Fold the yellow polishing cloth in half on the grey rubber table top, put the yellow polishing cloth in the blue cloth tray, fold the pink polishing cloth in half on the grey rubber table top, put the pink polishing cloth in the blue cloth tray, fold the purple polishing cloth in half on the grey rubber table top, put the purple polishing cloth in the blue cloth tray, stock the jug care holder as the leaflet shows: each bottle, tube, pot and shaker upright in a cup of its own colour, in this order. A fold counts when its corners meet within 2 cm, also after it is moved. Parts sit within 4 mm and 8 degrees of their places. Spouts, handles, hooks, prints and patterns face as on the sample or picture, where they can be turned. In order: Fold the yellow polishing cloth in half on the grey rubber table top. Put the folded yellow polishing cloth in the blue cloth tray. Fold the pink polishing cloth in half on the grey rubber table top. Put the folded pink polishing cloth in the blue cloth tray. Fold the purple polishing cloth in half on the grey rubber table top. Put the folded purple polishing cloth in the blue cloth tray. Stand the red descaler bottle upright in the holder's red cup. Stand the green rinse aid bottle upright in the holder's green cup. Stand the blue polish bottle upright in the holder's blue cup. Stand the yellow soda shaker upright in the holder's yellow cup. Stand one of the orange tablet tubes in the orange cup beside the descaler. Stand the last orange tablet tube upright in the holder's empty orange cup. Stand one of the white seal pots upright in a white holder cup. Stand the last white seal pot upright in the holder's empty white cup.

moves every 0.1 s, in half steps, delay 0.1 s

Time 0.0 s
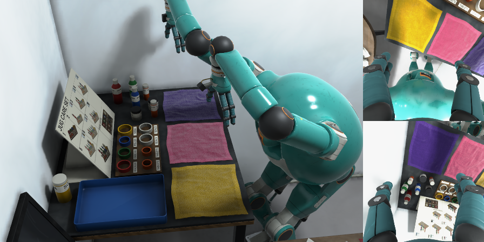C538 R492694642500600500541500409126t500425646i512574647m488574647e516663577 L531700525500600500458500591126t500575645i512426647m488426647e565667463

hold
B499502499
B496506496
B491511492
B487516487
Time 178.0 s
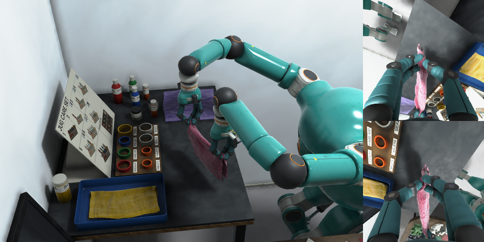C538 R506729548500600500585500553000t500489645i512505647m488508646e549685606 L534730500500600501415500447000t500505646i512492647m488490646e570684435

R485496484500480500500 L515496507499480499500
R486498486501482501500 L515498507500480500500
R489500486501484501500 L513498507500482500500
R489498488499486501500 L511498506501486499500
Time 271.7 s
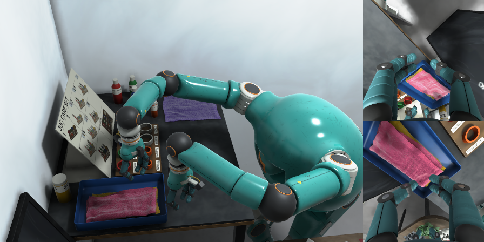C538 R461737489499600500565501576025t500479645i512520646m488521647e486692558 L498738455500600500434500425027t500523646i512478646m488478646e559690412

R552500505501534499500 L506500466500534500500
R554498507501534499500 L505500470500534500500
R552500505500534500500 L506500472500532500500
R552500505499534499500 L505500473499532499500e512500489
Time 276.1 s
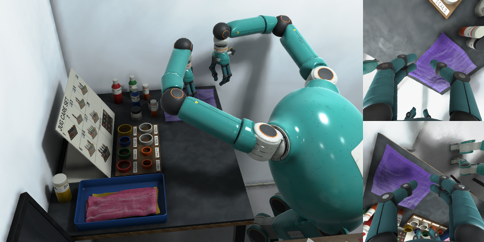C538 R542737633500600500565500424025t500479645i512520646m488521647e611688661 L502738600500600500435500576027t500523646i512478646m488478646e493692527

hold
hold
hold
hold
R499500496500504500500t500499500i500501500m500501499 L494500503500504500500
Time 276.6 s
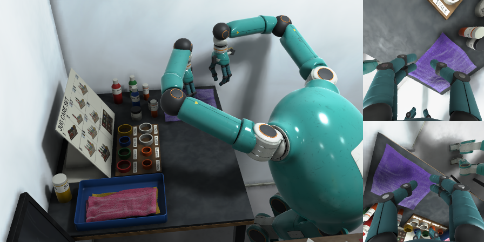C538 R542737633500600500565500424025t500479645i512520646m488521647e610688661 L501738600500600500435500576027t500523646i512478646m488478646e493692526

R496502490500510500500 L486502508500510500500
R493506481500516500500m500501500 L479506515500516500500
R493510476500520500500t500499500 L473510518500520500500
R492516474500522500500 L471514519500522500500
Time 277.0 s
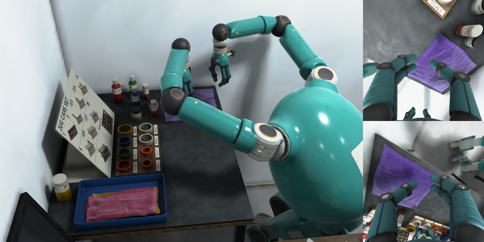C538 R541738630500600500560500420026t500478645i512521646m488521646e609687660 L498738601500600500440500580027t500523646i512478646m488478646e494693528

R491520476500524500500 L471520519500524500500
R492526477500526500500 L473526518500524500500
R495530477500526500500 L474530517500524500500
R493532476499524499500 L477532517501524501500
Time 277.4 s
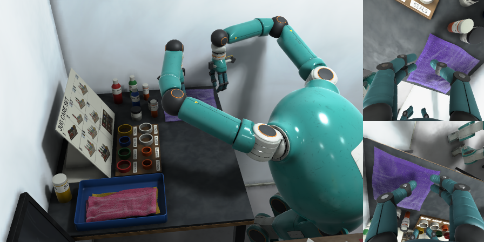C538 R539742625500600501544501410027t500477645i512521646m488522647e606688659 L492743605501600500456501590027t500523646i512478646m488478646e494696532

R492536477499524499500 L479536515501526501500
R495542480497524500500 L479540515500524500500
R496548482497524500500 L481546515497522500500
R495556483497522500500 L486558514497522500500
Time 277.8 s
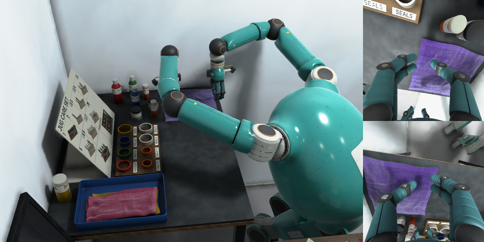C538 R538750620500600500527499404027t500477645i512521646m488522647e602690658 L487750609500600500473501596027t500523646i512478646m488478646e494701535

R495562486497520500500 L486562511497520500500
R496552490497516500500 L489552508497516500500
R499536493497510500500e494510500 L494538506500510500500
R500518497 L497520503
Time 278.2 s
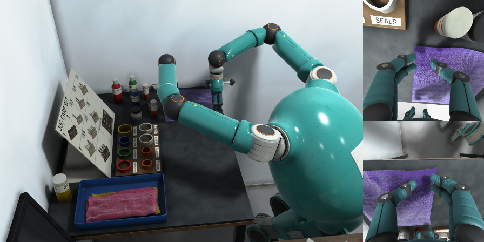C538 R537762617500600498512498401027t500477645i512521646m488522647e599696658 L484763611501600497488503599027t500523646i512478646m488478646e495707539

R500504497500502500500 L499506499500502500500
R500500500 L500500500
hold
hold
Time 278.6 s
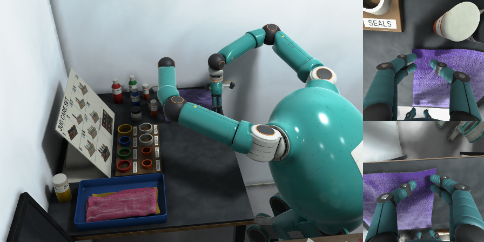C538 R537765616500600497510497401027t500477645i512521646m488522647e599696658 L484765611501600497490503599027t500523646i512478646m488478646e495709539

hold
R500504500 L500502500
R500508497 L500508500
R500512497 L499512501
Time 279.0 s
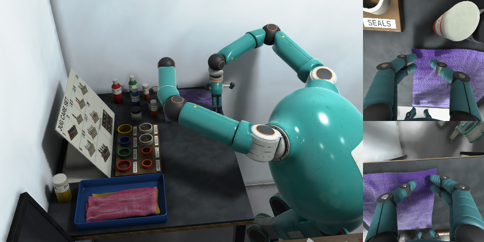C538 R537765616500600497510497401027t500477645i512521646m488522647e599696658 L484766612501600497490503599027t500523646i512478646m488478646e495709539

R500514497 L500514503
R500514497 L500514503
R500514497 L500514500501498501500
R500512497 L500512500
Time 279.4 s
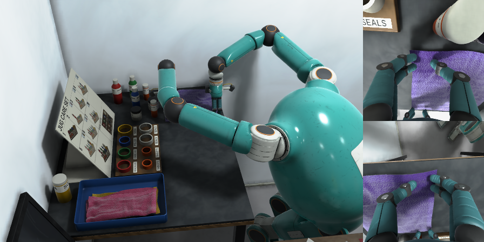C538 R537769616500600497510497401027t500477645i512521646m488522647e598698658 L484769612500600497490503599027t500523646i512478646m488478646e495711539

R500510497 L499510501
hold
hold
hold
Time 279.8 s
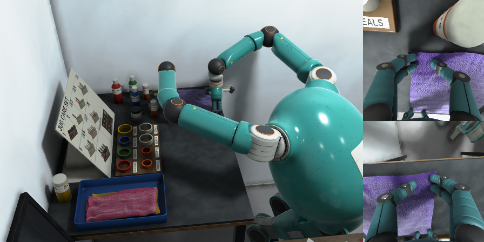C538 R537770615500600497510497401027t500477645i512521646m488522647e598698658 L484771612500600498489502599027t500523646i512478646m488478646e495711540

R500502500
L500502500
R500504500 L500506500
R500504500 L500506500
R500506500 L500506500
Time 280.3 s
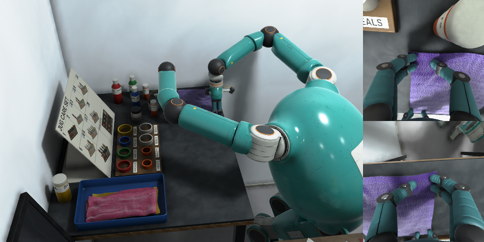C538 R537771615500600497510497401027t500477645i512521646m488522647e598699658 L484771612500600498489502599027t500523646i512478646m488478646e495712540

R500506500
L501506499
hold
hold
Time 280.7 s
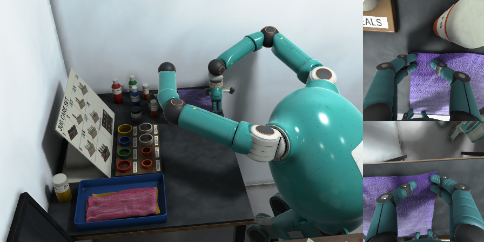C538 R537771615500600498510498400027t500478645i512521646m488522647e598699658 L484771612500600498489502599027t500523645i512478646m488479646e494712539

R500506500
Rt500500501
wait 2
R500506500500498500500
R501504499503498500500 L500506500501500499500
R501504499506500500500 L501506499506500500500m500500501
R500504500506500500500t500499500 L500504497506500500500
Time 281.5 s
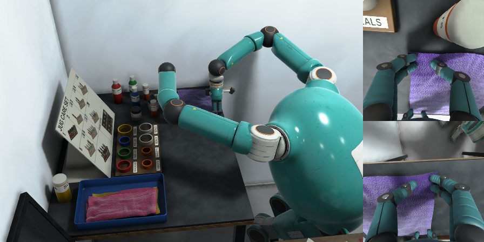C538 R537771615500600499510500401027t500478646i512521646m488522647e597698658 L484772612500600499489501599027t500522645i512478646m488478646e494712539

R500504500 L500506500504502499500i500500501
R500504500503500500500i500501501 L500506500
hold
hold
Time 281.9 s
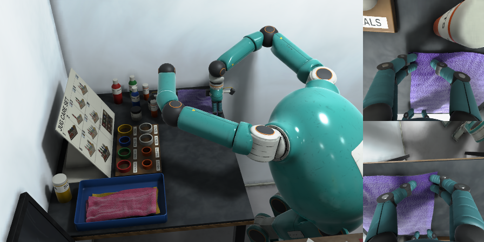C538 R537771615499600502510502401027t500477646i512520646m488521647e596698657 L484771612500600502490498599027t500523646i512479647m488479647e493712537

Ri500502501
Lm500499500
Lm500498500
Rm500501500
Ri500503501 Li500499500
R500506503499500499500 L501506501500500500500m500498501
R500506503496500499500 L501506501497500500500
Rt500501500 L501506501494500500500
R501504501497500500500i500503501 L500504500497500500500
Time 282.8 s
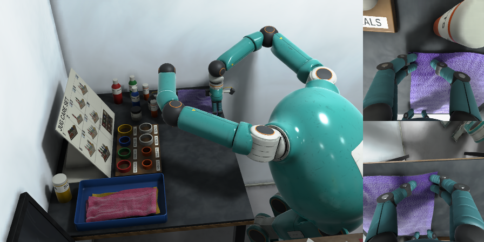C538 R537771615500600501510501401027t500477646i512521646m488521646e597698657 L484771612500600501490499599027t500523646i512479646m488479646e493712537

R500504500i500503501 L500504500
Ri500503501 L500506500m500498501
Rt500499500
hold
Li500499501
hold
Lm500497501
R501504501t500504500i500496500m500496500 L500506503t500495500i500505500m500504500
R500504503i500495500 L499504504m500505500
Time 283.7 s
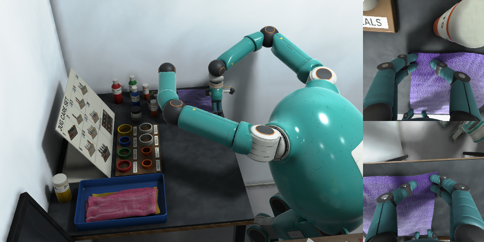C538 R537771615500600500510500401027t500477645i512521647m488522646e597698658 L484771612500600500490500599027t500523645i512479647m488479647e494712538

R500504506t500505500m500495500 L500504506t500495500i500506500
R500504508t500505500i500494500m500495500 L500504508t500495500i500507500m500506500
R498504510t500505500i500494500m500495500 L498504510t500495500i500502499m500506500
R500504508503500500500t500505500i500493499m500495500 L498504510t500495500m500506500
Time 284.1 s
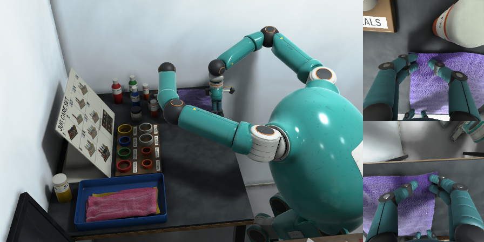C538 R537771616500600500510500401020t500481646i512519647m488517647e598699658 L484771613500600499489501599019t500517646i512479648m488483647e495712539

R498504510t500506500i500497499m500495500 L498506510t500495500m500506500
R498504510500500500500t500506500m500495500 L498504510t500495500m500504499
R500504508t500506500m500495500 L498504510t500495500m500504499
Rt500506500m500495500 Lt500495500
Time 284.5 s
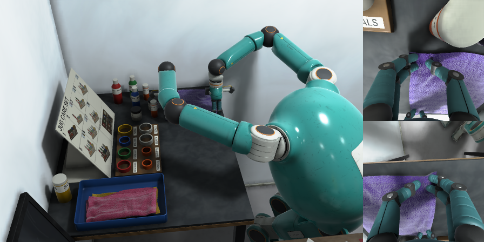C538 R537771617500600500510500401012t500486646i512517647m488512647e598699658 L483771614500600499490501599013t500512646i512481647m488483648e495712541

R500502503t500506500m500494500 Lt500495500
Rt500502499m500493499 L500504503t500495500
Rm500492499 Lt500495500
Rt500505498i500498499m500495498 Lt500498499i500502500m500506498
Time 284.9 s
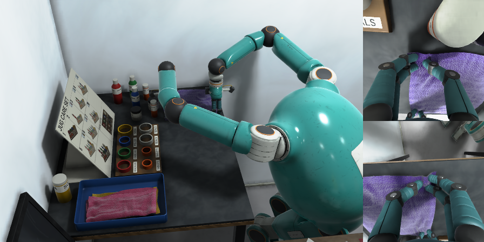C538 R536770618500600500510500401006t500490647i512516647m488510648e598698658 L483771614500600499490501599007t500506646i512481647m488483648e495712541

Rt500509497i500494498m500494497 L500502503t500493496i500507498m500511496
R500504503t500513495i500491497m500491495 Lt500490494i500510497m500514495
Rt500512494i500491497m500490495 L500502503t500489494i500510497m500512496
Rt500509495 L500502500
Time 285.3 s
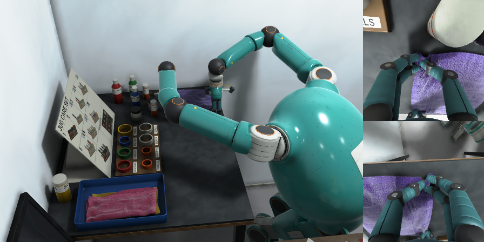C538 R536771618500600500510500401000t500497644i512512645m488505646e598699658 L483771615500600500490500599000t500501643i512486645m488489646e495712541

Ri500494498 L500502500
Rt500506497 Lm500507497
hold
hold
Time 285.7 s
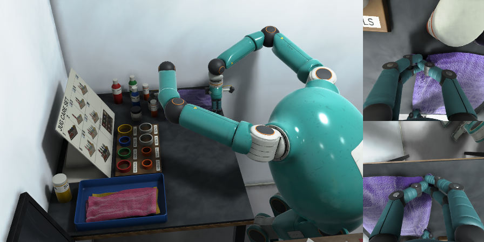C538 R537771618500600500510500401000t500501642i512510645m488503645e598699658 L484771615500600500490500599000t500497642i512490644m488492645e495712541

R500498500 L500498500m500507497
R499492499 L500494500
R499488499m500493497 L500488500
R499486499 L500486500t500495498i500504499
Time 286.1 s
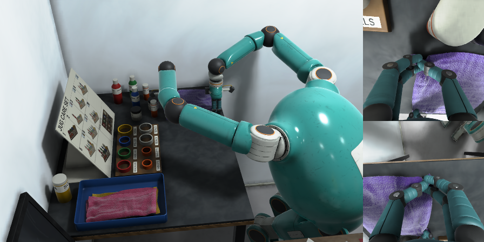C538 R536770618500600500510500401000t500501642i512508644m488503645e598698658 L484771615500600500490500599000t500496641i512490644m488494644e495712541

R499484501 L500484500
R499484501 L500486500
R500488500i500497499 L500488500t500495497i500505498m500506498
R500494500 L500492500
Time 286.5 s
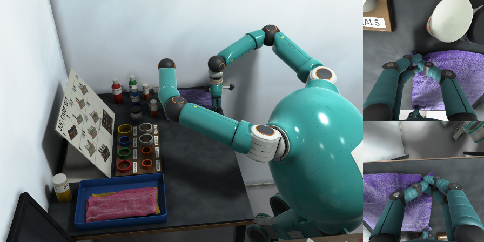C538 R536767618500600500510500401000t500501642i512508644m488503645e599697658 L484768615500600500490500599000t500496642i512489645m488494645e496710541

Lt500497498
hold
R500500500 L500500500
Rt500500499i500500499m500498498 Lt500501499i500502499m500502498
R499500501t500486502i500509501m500510501 L501500501t500516502i500493501m500491501
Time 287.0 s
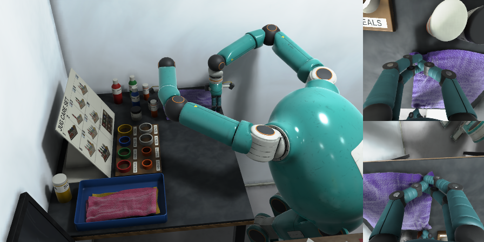C538 R536766618500600500510500401000t500501642i512508644m488503645e599696658 L484767615500600500490500599000t500496642i512490645m488494645e496710541

R497500503t500474503i500516502m500521502 L503502503t500524503i500486502m500481502
R496502504t500473503i500517502m500523502 L504502504t500526504i500484502m500479502
R496502504t500481502 L504502504t500520502i500489501
R496502504 L503500506m500493500
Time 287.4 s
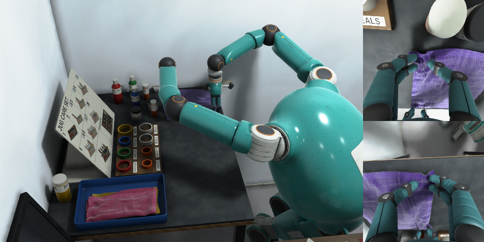C538 R535766619500600500510500401032t500475645i512524646m488524647e598697658 L484767616500600500490500599029t500522645i512476646m488476647e496710542

R496502504 L501500504
R496502504t500499500m500501500 L503502503t500501500
R496500504t500501500m500499500 L503502503
R497500503m500499500 L503502503
